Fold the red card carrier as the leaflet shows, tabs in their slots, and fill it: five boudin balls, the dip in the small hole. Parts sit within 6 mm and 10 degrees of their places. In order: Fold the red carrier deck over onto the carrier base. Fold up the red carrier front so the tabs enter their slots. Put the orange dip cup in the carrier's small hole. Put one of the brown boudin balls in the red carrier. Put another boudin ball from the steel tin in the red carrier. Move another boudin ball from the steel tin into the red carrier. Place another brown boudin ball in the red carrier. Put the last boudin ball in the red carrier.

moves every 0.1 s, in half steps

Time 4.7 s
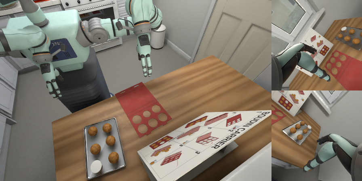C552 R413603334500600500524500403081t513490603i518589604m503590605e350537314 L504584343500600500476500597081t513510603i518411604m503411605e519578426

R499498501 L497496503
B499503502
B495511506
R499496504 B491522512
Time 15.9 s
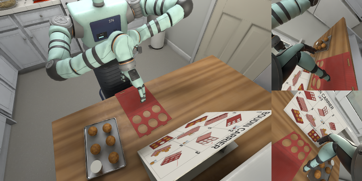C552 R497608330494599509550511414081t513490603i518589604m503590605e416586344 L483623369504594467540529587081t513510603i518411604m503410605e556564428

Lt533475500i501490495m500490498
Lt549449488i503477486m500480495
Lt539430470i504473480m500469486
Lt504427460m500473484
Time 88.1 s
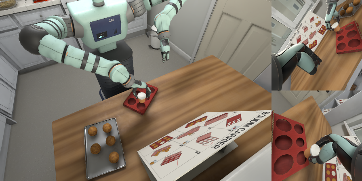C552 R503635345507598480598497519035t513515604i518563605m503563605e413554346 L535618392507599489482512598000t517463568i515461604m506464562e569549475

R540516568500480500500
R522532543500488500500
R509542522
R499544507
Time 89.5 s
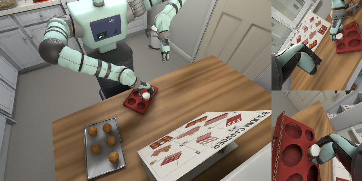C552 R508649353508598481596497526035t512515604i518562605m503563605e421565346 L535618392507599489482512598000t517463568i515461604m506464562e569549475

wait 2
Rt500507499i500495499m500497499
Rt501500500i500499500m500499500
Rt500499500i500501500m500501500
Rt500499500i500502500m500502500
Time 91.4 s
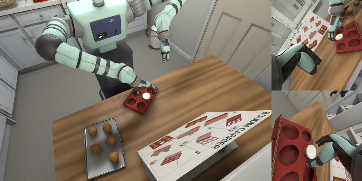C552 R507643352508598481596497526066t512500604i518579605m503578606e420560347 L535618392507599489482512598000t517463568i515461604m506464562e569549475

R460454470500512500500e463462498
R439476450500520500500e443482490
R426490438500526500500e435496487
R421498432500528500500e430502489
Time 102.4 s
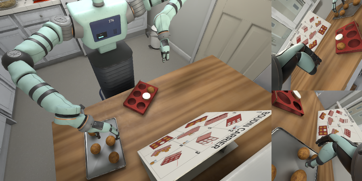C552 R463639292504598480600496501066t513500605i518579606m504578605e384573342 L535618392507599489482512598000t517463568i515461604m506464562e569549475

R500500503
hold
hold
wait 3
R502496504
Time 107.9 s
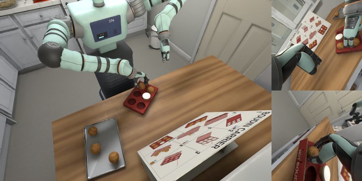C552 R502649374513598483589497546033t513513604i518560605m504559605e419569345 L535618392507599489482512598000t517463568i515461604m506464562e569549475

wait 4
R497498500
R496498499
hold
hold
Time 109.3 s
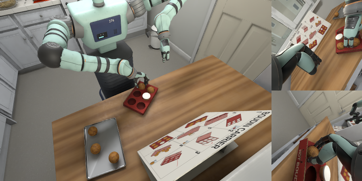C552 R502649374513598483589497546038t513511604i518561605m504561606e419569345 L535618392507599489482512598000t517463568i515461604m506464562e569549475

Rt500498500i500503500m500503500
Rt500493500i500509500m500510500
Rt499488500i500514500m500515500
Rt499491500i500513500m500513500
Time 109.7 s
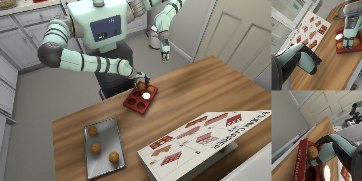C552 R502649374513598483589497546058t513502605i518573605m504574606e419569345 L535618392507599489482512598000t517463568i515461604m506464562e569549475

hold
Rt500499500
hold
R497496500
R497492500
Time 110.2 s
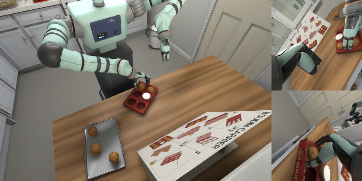C552 R502649374513598483589497546066t513500605i518578605m504578606e419569345 L535618392507599489482512598000t517463568i515461604m506464562e569549475

R496472502
R494442500
R483434483500502500500
R464452463500508500500
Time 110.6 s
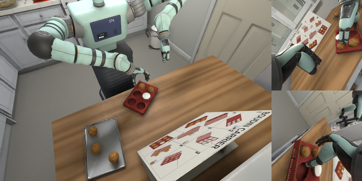C552 R500638371512598483589496545066t513500605i518578605m504578606e416559346 L535618392507599489482513598000t517463568i515461604m506464562e569549475

R444476443500514500500
R430492428500518500500
R426498421500518500500e431486497
R426500421500518500500
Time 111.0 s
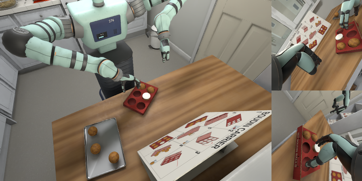C552 R485636355511598482594496533066t513500605i518578605m504578606e400555344 L535618392507599489482512598000t517463568i515461604m506464562e569549475

R426500421499520501500
R426500421500520503500
R429498421499518501500e442496508
R429500421499518501500e434518506
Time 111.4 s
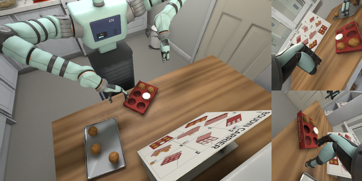C552 R469637337508598480598496519066t513500605i518578605m504578606e385552346 L535618392507599489482512598000t517463568i515461604m506464562e569549475

R426500421500518500500e434522509
R426498421500518500500e438524510
R427498420499520501500e445524511
R427498420499520501500e451526511
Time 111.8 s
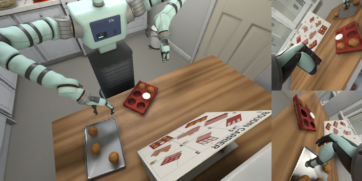C552 R453637319504598480600496504066t513500605i518578605m504578606e370557348 L535618392507599489482512598000t517463568i515461604m506464562e569549475

R427500420500518500500e458526509
R427500420500518500500
R445500439499514501500
R475504474499508501500
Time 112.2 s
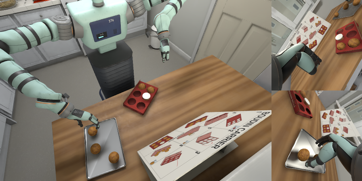C552 R439638304502598480600497493066t513500605i518578605m504578606e362562351 L534618392507599489482512598000t517463568i515461604m506464562e569549475

R494504494
hold
hold
hold
hold
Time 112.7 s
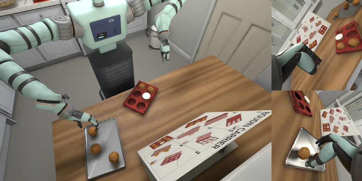C552 R439639304501598479600497492066t513500605i518578605m504578606e363563351 L535618392507599489482512598000t517463568i515461604m506464562e569549475

hold
R502496504
R503496506
hold
hold
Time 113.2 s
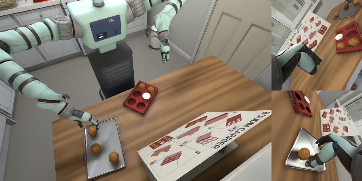C552 R440639304501598479600497492066t513500605i518578605m504578606e363562351 L535618392507599489482512598000t517463568i515461604m506464562e569549475

hold
R501516501t500504500i500494500m500496500
R503534503
R503540503t500504500i500494500m500496500
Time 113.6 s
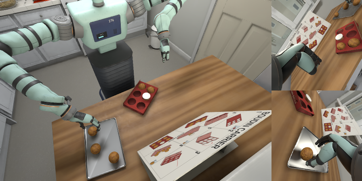C552 R440644304501598479600497492058t513503605i518573605m504575606e364565350 L535618392507599489482512598000t517463568i515461604m506464562e569549475

R501536501t500504500i500495500m500495500
R499526501t500504500i500494500m500495500
R497514503t500504500i500495500m500495500
R500504503t500504500i500495500m500495500
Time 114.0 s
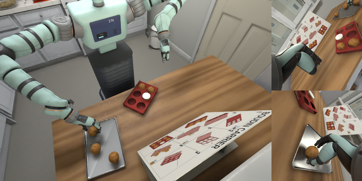C552 R440650304501598479600497492048t513507605i518566605m504569606e365568348 L535618392507599489482512598000t517463568i515461604m506464562e569549475

Rt500504500i500495500m500494500
Rt500504500i500495500m500494500
Rt500504500i500495500m500494500
Rt500499500i499500500m500494500
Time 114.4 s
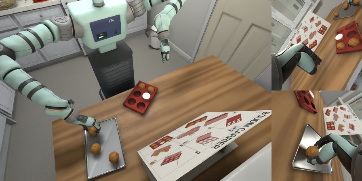C552 R440650304501598479600497492039t513510605i518562605m504562606e365568348 L535618392507599489482512598000t517463568i515461604m506464562e569549475

Rt500499500m500494500
Rt500503500i500498500m500499500
Rt500510499i500494499m500499499
Rt500512499i500494499
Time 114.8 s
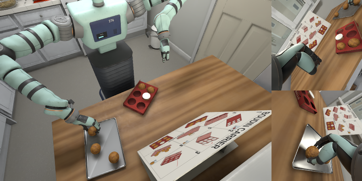C552 R440650304501598479600497492037t513511605i518561605m504561606e365568348 L535618392507599489482512598000t517463568i515461604m506464562e569549475

Rt500509499m500498499
Rt501509499i500495499m500496499
Rt501510499i500494499
R500490503
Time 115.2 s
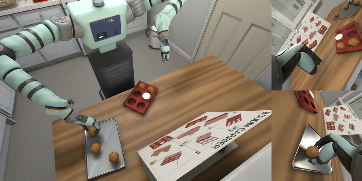C552 R440650304501598479600497492036t512512604i518560605m504560606e365568348 L535618392507599489482512598000t517463568i515461604m506464562e569549475

R500460503t501512499i500492499m500494499
R502430504e490464510
R510426515500496500500t501513498i499491498e495462509
R525438529500492500500t501515498i499491498m500494498e504468507
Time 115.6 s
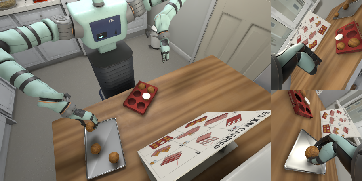C552 R442637306502598479600497494035t512512605i518559605m504559606e363562350 L535618392507599489482512598000t517463568i515461604m506464562e569549475

R546464550500486500500t502516498i499490498
R565486568500480500500t502516497
R571498576500478500500t502517497
R573498580501478499500t501517497i500490497e553488485
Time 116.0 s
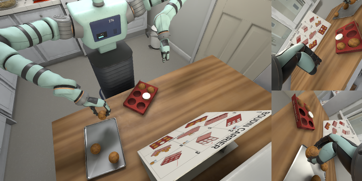C552 R456635320505598479600497508034t513513605i517559606m503559606e369558349 L535618392507599489482512598000t517463568i515461604m506464562e569549475

R573498580501478499500e559484485
R573498580500478500500e563490483
R573498580500478500500e569492489
R573498580500478500500
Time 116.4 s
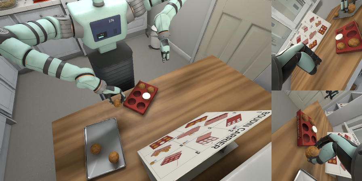C552 R472635337508598481597497525034t513513605i518559605m503559606e383554346 L535618392507599489482512598000t517463568i515461604m506464562e569549475

R573498580501478499500
R573498580501478499500
R571500579499478499500
R565504573499480499500e578504502
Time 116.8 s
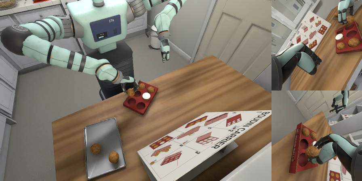C552 R489635354511598482591497541034t513513605i518559605m503559606e400553345 L535618392507599489482512598000t517463568i515461604m506464562e569549475

R547518556501486499500e564512503
R528534535501492499500e547522500
R510542515e532530498
R500542506e520528497
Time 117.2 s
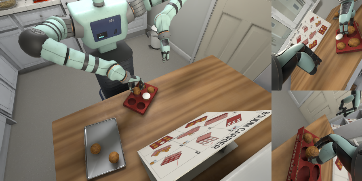C552 R495644360512598483589497546034t513513605i518559605m503559606e411556345 L535618392507599489482512598000t517463568i515461604m506464562e569549475

R496538502
R496528502
R497514503
hold
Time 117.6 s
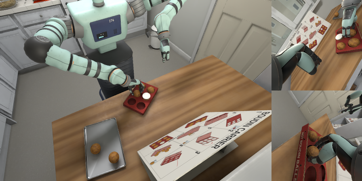C552 R495649360512598483589497546034t513513605i518559605m503559606e412562344 L535618392507599489482512598000t517463568i515461604m506464562e569549475

hold
hold
R497498503500498500500
Rt500512498i499492498m500496498
Rt500504500i500497500m500498500
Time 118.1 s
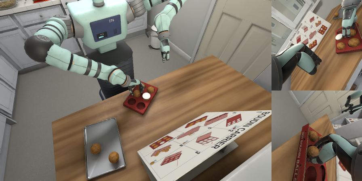C552 R495649360513598483588497546034t513512605i518559605m503559605e413561344 L535618392507599489482512598000t517463568i515461604m506464562e569549475

R497496503t500499500i500501500m500501500
Rt500499500i500501500m500501500
Rt500499500i500502500m500502500
Rt500499500i500502500m500502500
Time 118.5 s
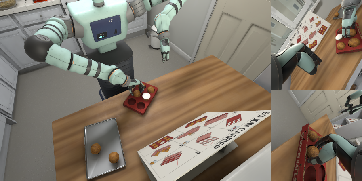C552 R495649360513598483588497546039t513510605i518561605m503561606e413561344 L535618392507599489482512598000t517463568i515461604m506464562e569549475

Rt500496500i500507500m500507500
Rt500491500i500512500m500513500
Rt500489500i500515500m500516500
Rt500493500
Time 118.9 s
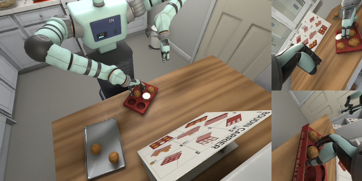C552 R495649360513598483588497546059t513502605i518573606m503573606e413561344 L535618392507599489482512598000t517463568i515461604m506464562e569549475

Rt500498499m500505499
Rt500501500
hold
R497494503
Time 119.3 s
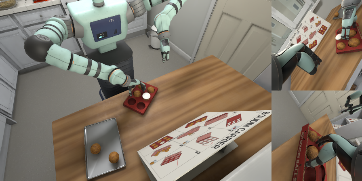C552 R495649360512598483588497546066t513500605i518578606m503578605e413561344 L535618392507599489482512598000t517463568i515461604m506464562e569549475

R497486503
R496460502
R494436494500502500500
R488442472500510500500
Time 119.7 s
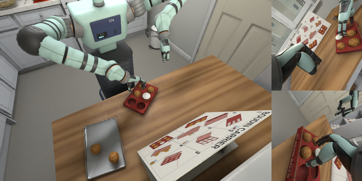C552 R494639358512598483589496545065t513500605i518579605m503578605e411555345 L535618392507599489482512598000t517463568i515461604m506464562e569549475

R482462447500516500500
R476482421500522500500
R471496406500526500500
R469500402500528500500
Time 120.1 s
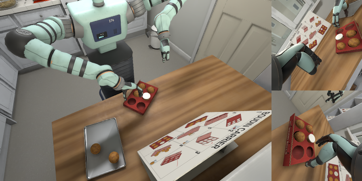C552 R489637340509598482596497529065t513500605i518579605m503578605e402556344 L535618392507599489482512598000t517463568i515461604m506464562e569549475

R469498402499528499500
R471498403499528499500e482514496
R472498402499528501500e486514497
R471498400499528501500
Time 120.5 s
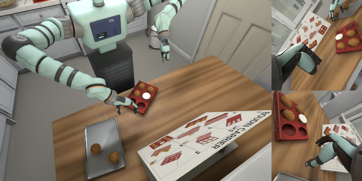C552 R483637318505598480600497508065t513500605i518579605m503578605e396560343 L535618392507599489482512598000t517463568i515461604m506464562e569549475

R471500400499528499500
R471500400499528499500
R471498403497528500500
R471498403497528500500
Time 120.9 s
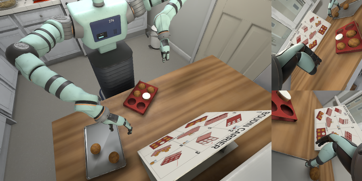C552 R476637296501598480599497487065t513500605i518579605m503578605e395566342 L535618392507599489482512598000t517463568i515461604m506464562e569549475

R472498402497528500500
R472498402499528501500e538534498
R474500406497528500500
R485502444497518500500
